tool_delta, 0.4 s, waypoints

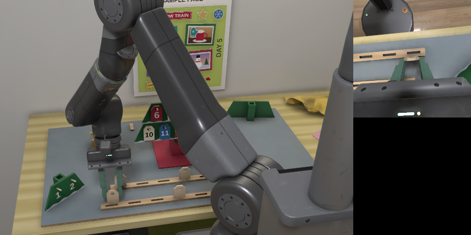R -158 798 905, 7 93 -36, -98 0 -19, 30. Base. Camera 838, 1 53 85, 100 -1 0

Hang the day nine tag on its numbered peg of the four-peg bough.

R508494478495500512491
